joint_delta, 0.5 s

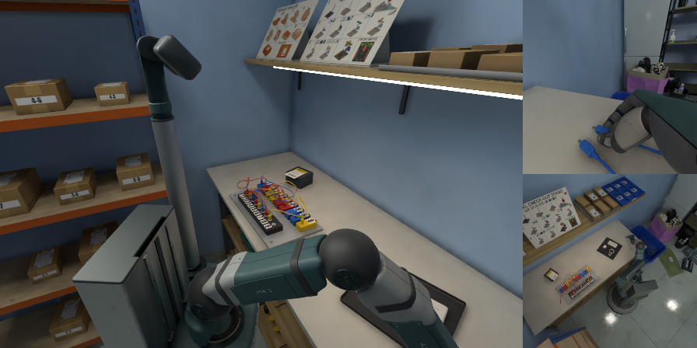R joints 15 49 95 -18 60, 751 -151 13, 59 38 -71, 51 -86 -3, 3, tips 15 33 124, 16 57 125, 6 44 68. Torso joints 594. Base. Camera 219 -406 742, -8 89 -45, 100 7 -3

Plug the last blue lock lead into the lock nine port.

R500471509514487497t501507498i501494498m500500496 B500500500
